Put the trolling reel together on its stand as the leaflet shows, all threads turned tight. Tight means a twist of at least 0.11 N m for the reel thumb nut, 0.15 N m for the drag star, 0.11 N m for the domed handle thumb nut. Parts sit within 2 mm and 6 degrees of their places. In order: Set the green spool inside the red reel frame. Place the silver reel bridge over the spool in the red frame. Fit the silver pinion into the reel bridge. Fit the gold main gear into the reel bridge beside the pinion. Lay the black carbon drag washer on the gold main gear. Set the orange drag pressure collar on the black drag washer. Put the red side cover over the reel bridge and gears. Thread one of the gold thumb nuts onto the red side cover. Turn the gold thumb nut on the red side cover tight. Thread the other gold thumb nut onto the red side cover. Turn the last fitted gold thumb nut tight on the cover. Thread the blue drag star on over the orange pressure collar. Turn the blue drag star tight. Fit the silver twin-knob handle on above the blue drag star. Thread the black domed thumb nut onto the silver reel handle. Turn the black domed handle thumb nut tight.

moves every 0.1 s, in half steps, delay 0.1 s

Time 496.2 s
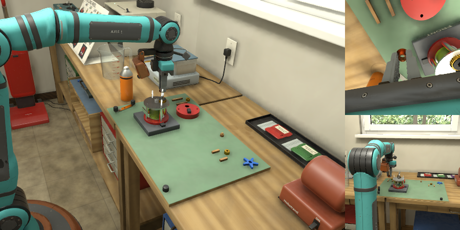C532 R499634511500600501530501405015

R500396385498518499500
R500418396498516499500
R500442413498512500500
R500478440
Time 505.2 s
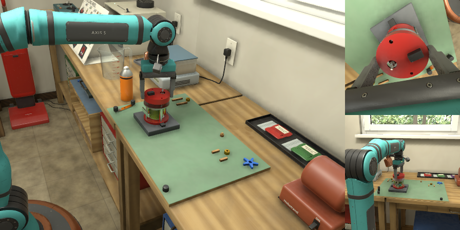C532 R495629485499600500403499477091

R498520500
hold
hold
hold
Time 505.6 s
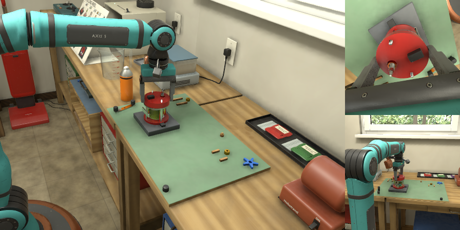C532 R495632485499600500403499477091

R496498499
hold
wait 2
R498498500500500500510
R498496500500500500508
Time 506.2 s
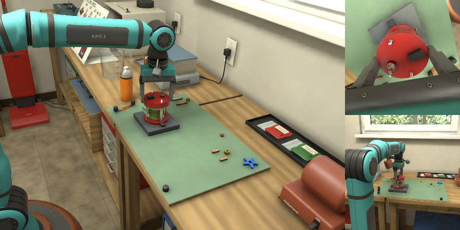C532 R495632485500600500403500477091

R498484500
R500468502500502500500
R506448512500510500500
R516436526500522500500
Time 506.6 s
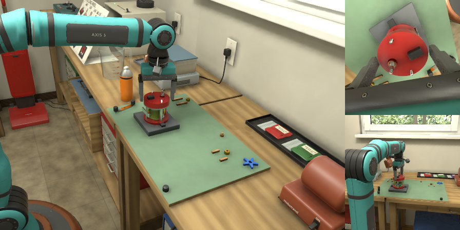C532 R495630485500600500403500478099

R537450557500544500500
R557474586500566500500
R574506613500584500500
R583532628500596500460
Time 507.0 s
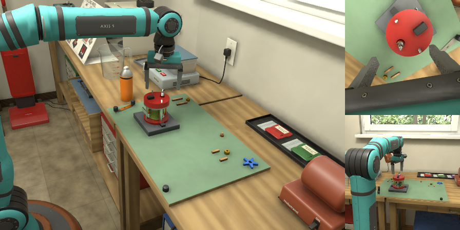C532 R501623493500600500400500501099

R584546632500600498460
R584556632500602498460
R581564628499602498466
R578574622502600499500
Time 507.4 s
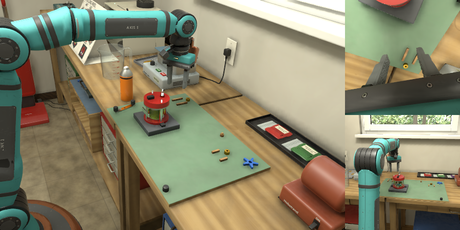C532 R514630513500600500414500552043

R564582602502590499500
R551584578501576499500
R530574549501552498500
R515558527
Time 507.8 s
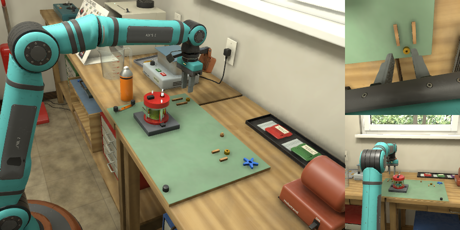C532 R525643529500600500447500585034

R505536512
hold
hold
hold
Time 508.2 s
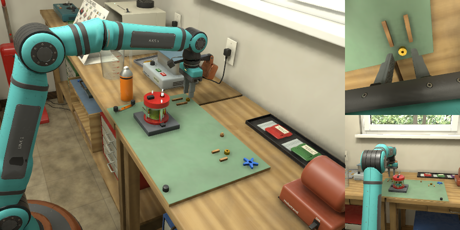C532 R526649531500600500455500589034

hold
R498512499
R500524500
R499532502
R497530501
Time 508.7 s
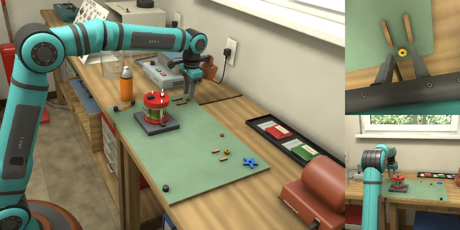C532 R526651531500600500455500589034

R497520501
R496510498500500500466
R498502499
hold
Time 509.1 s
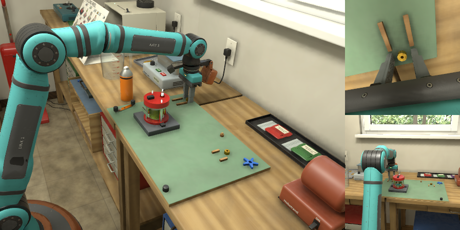C532 R526655532500600500455500589033

hold
R498496499
R498482499
R494464495500496500500
R483436485500480500500
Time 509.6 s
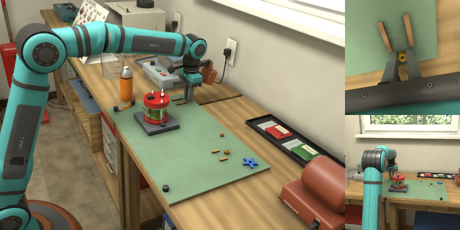C532 R526655531500600500455500589016

R467414467500460500500
R443400442500436500500
R419396417500416500500
R402400397500402500500
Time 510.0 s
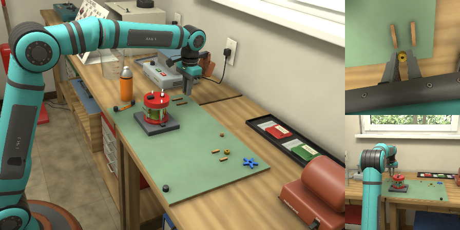C532 R523644528500600500440500580016

R392408387500396500500
R390418383500396500500
R389426382498396501500
R397440392498406501500
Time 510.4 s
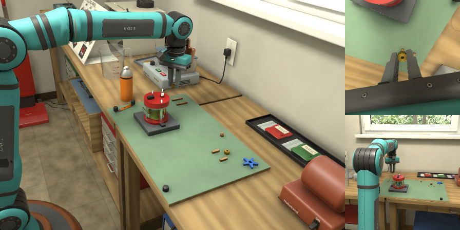C532 R507630511500600501408500539016

R409458402498418501500
R432484428500442500500
R455504453500464500500
R475512474
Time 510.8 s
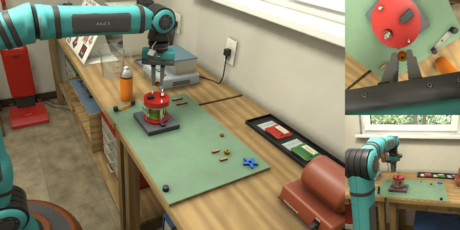C532 R493622496500600500400500494016

hold
hold
R496498497500498500500
hold
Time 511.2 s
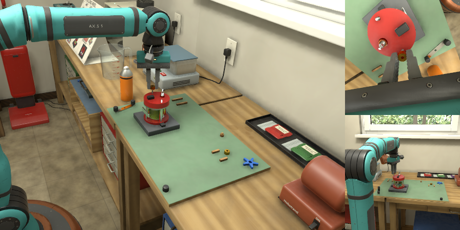C532 R490624493500600500401500487016

hold
hold
R498502500
R498508500
R498512500
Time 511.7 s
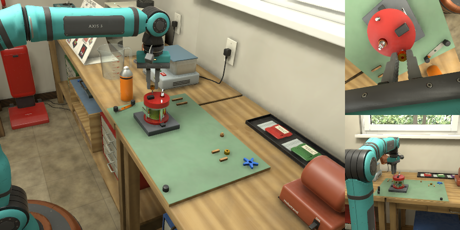C532 R490624493500600500401500486016

R498514500
R498516500
R498514500
R498510500
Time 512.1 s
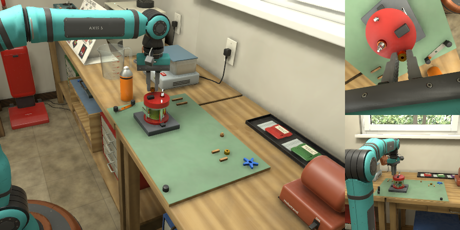C532 R490627493500600500401500486016

R498504500500508500500
R498500500500546500500
R498500500500592500500
R498500500500628500500
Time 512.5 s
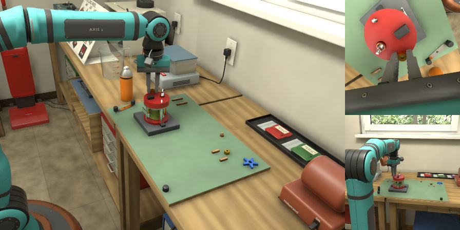C532 R490628493500600500400500491016

R498500500500646500500
R498500500500654500500
R497500499500656500500
R497500500500658500500
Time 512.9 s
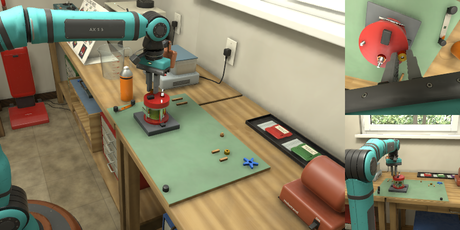C532 R490628493500600500418500558016

R497500500500658500500
R497500501500658500500
R498500499500656500500
R496500500500656500500
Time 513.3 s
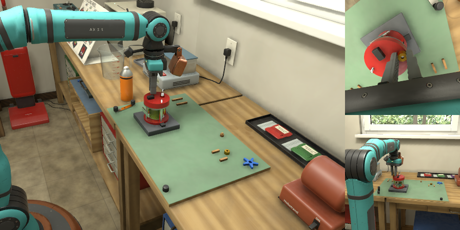C532 R490628493500600500488500599016

R496500500500656500500
R496500501500658500500
R497500499500658500500
R497500500500658500500
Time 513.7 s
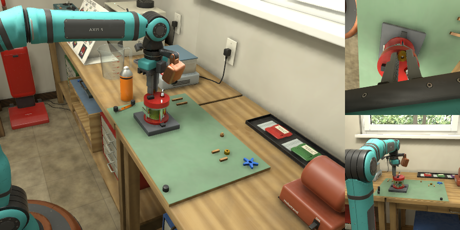C532 R490628493500600500565500576016

R497500500500658500500
R497500501500658500500
R498500501500656500500
R498500502500656500500
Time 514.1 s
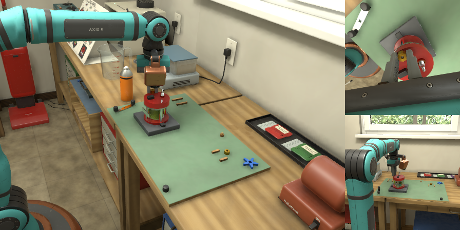C532 R490628492500600500600500503016

R498500500500650500500
R498500501500612500500
hold
hold
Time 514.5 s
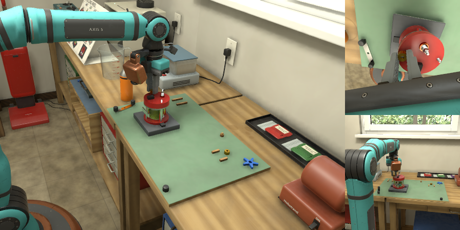C532 R490628493500600499573499432016

hold
hold
hold
R497500500503502500510
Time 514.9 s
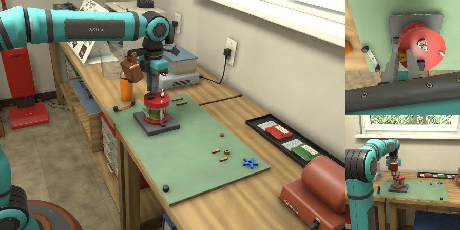C532 R490628493500600499564499423016

hold
hold
R498496499500500500500
R498496499500492500500
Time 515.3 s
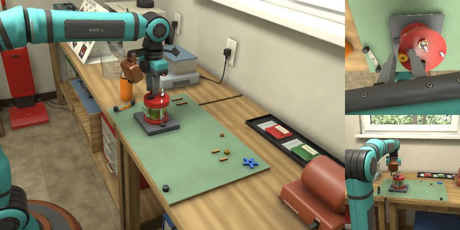C532 R490628493500600500564500423026

R498496499500454500500
R497498500500408500500
R497498500500372500500
R497498500500354500500
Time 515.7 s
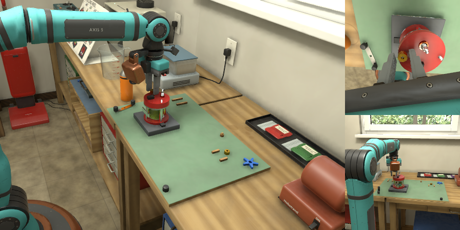C532 R490628493500600500577500436026

R497498499500346500500
R497496499499344498500
R498496500500344498500
R498496500500344498500
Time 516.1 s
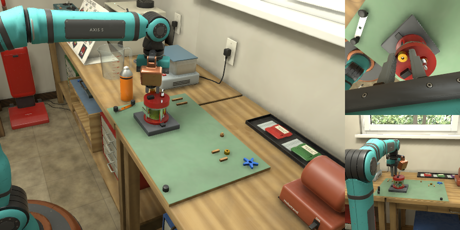C532 R490628493500600500598500520026

R498498499500344500500
R498498499500344500500
R498498499500344500500
R497498500500344500500
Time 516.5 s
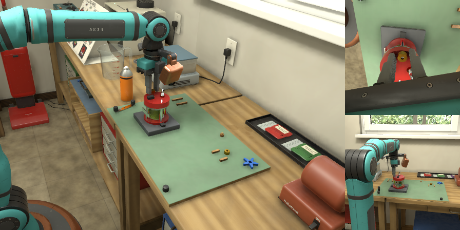C532 R490628493500600500560500580026

R497498499500344500500
R498498499500344500500
R498498498502344500500
R498496500502344500500
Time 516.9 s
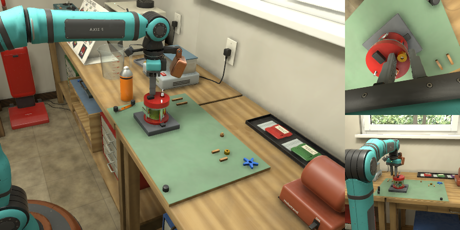C532 R490628493500600499481501598026

R498496499502344501500
R498498499500344500500
R499498499500344500500
R497498499500344500500
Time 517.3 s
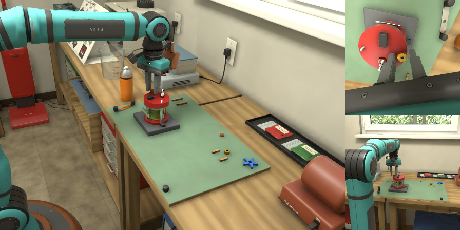C532 R490628493500600500410500543026

R497498499500344500500
R498498500500342500500
R498498500500342500500
R498498499500344500500
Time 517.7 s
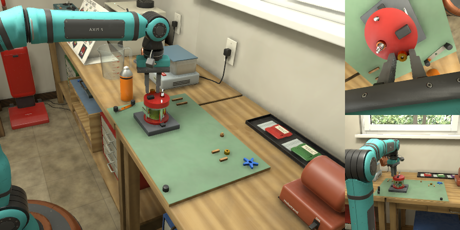C532 R490628493500600500404500472026

R498498499500346500500
R498498499500382500500
R497498500500426500474
hold
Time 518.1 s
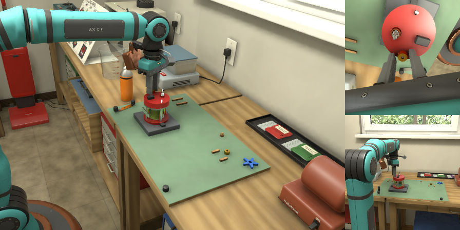C532 R490628493500600500454500411026

hold
hold
R498496501500502500500
R498498501500538500500
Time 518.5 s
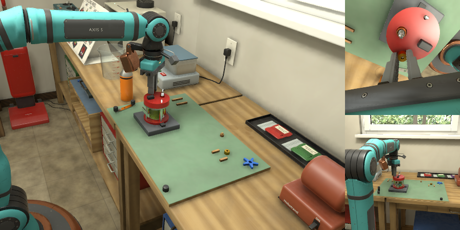C532 R490628493500600500467500406016

R498498501500584500500
R498498501500624500500
R497498499500644500500
R497498500500652500500
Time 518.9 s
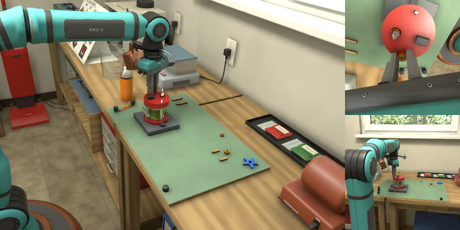C532 R490628493500600500439500421016

R497498500500654500500
R498498499500656500500
R498498499500656500500
R498498500500656500500
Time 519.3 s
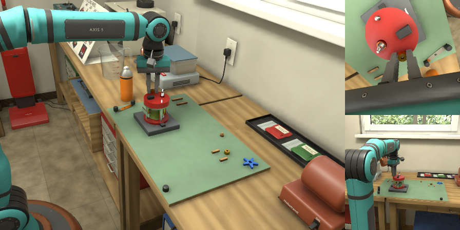C532 R490628493500600500400500490016

R498498500500656500500
R497498499500656500500
R497498499499656498500
R497498500499656499500
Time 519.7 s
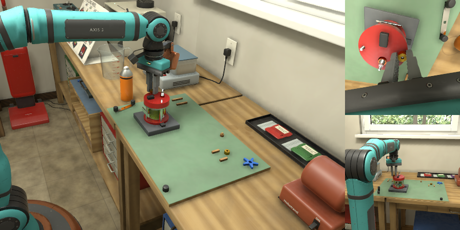C532 R490628493500600500433500574016

R497498500500658500500
R497498501500658500500
R498498500500656500500
R498498500500656500500
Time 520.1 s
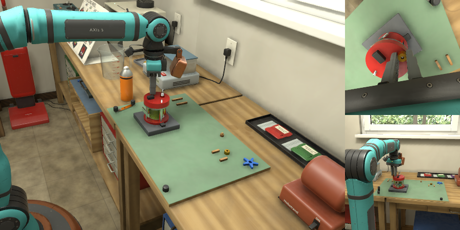C532 R490628493500600500500500600016

R498498500500656500500
R498498501500656500500
R497498500500656500500
R497498500500656500500
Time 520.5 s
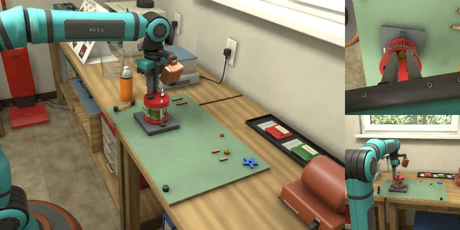C532 R490628493500600500574500567016

R497498501500656500500
R497498501500656500500
R498498500500656500500
R498498500500656500500
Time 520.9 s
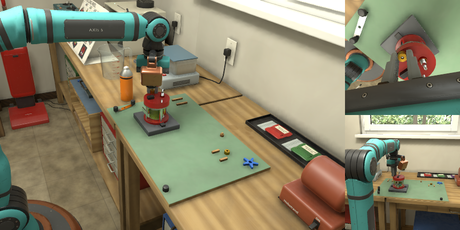C532 R490628493500600500598500480016

R498498501500628500500
R498498501500584500500
hold
hold
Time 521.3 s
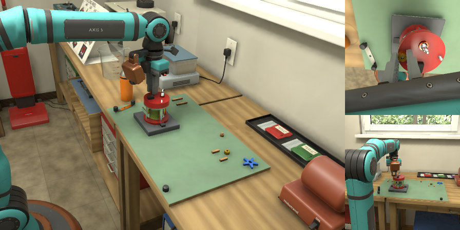C532 R490628493500600500569500427016

hold
hold
R497498500500498500510
hold
